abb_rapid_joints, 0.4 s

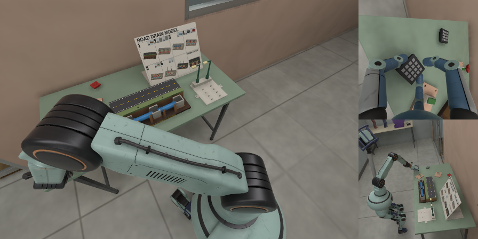R joints -43 49 90 77 -28 5, 542 411 46, 69 11 -72, 49 -80 35, 42, tips 0 -34 146, 17 10 142, -28 20 146. Torso joints 220. Base. Camera 27 162 704, 40 -37 -84, -68 -73 0
MoveAbsJ [-42.8,48.7,89.7,77.3,-28.4,5.2], vmax, fine, tool0;
g_MoveTo 42.3;
Set_thumb [0.0,-33.6,146.2];
Set_index [16.7,9.8,142.0];
Set_middle [-27.9,20.2,146.1];
Set_torso [219.7];
Set_base [0.0,0.0,0.0];

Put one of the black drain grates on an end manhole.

MoveAbsJ [-38.5,39.3,101.5,74.2,-28.6,10.7], vmax, fine, tool0;
g_MoveTo 27.4;
Set_thumb [0.0,-23.4,143.3];
Set_index [16.9,10.0,142.2];
Set_middle [-18.5,3.6,141.3];
Set_base [0.1,0.1,0.0];
